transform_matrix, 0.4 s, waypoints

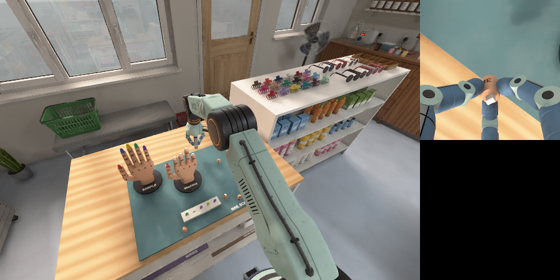R 652 -40 88, 0 1 -100, -21 98 1, 13, tips 0 -15 145, 14 8 146, -11 6 146. Base. Camera 47 173 712, 66 -32 -68, -44 -90 0
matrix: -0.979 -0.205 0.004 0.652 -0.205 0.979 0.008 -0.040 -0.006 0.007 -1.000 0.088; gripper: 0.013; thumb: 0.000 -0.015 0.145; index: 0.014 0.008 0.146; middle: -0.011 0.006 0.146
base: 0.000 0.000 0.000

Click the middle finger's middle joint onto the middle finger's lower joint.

matrix: -0.937 0.349 0.003 0.629 0.349 0.937 0.007 0.027 -0.001 0.007 -1.000 0.158; gripper: 0.000; thumb: 0.000 -0.001 0.138; index: -0.006 -0.004 0.133; middle: 0.009 -0.005 0.133
